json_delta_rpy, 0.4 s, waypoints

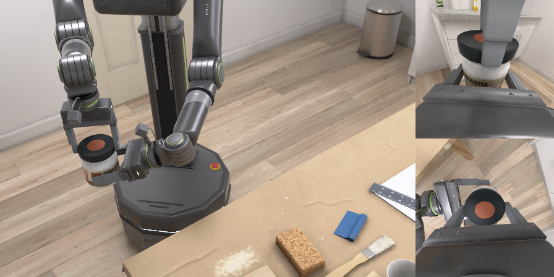R 642 40 184, 0 0 -100, 26 -97 0, 90. L 641 40 113, 17 -96 -24, -98 -17 0, 89. Camera 1444 498 860, -78 -17 -61, -18 98 -5

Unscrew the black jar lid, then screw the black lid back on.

{"right": {"position": {"x": -0.7, "y": -0.8, "z": -10.6}, "grip": 0.73}, "left": {"position": {"x": -0.1, "y": 0.3, "z": 0.7}, "rotation": {"roll": -0.1, "pitch": 0.0, "yaw": 0.0}, "grip": 0.72}}
